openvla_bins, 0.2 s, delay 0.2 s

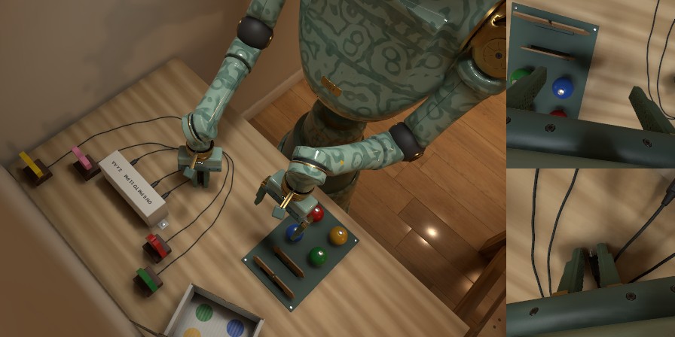R -143 38 1205, -8 66 75, -100 -5 -6, 19. L 57 115 1044, -27 58 77, -70 -66 26, 110. Base. Camera 1126, 8 -44 -90

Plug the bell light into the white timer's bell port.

128 122 132 128 128 128 43 128 128 128 128 128 128 255 128 128 128
